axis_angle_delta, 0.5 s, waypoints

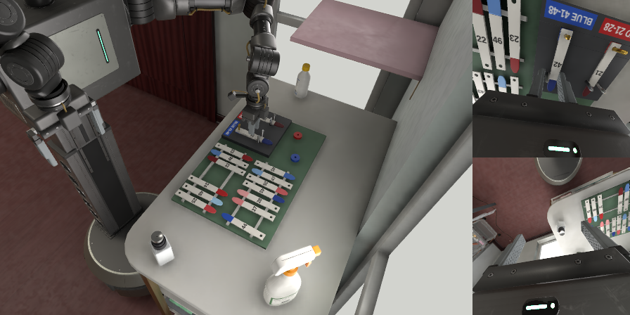R 339 -160 405, 0 0 -100, 0 100 0, 110. L 434 391 85, 1 0 -100, -16 99 0, 25. Base. Camera 908 -328 952, -39 51 -77, 78 63 2

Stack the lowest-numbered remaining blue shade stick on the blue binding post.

right position: 0.1 0.0 0.0; rotation: 0.35 0.94 -0.02 0.1
left position: 14.3 -14.7 -0.7; rotation: 0.09 0.33 -0.94 0.8
base: 0.0 0.0 0.0
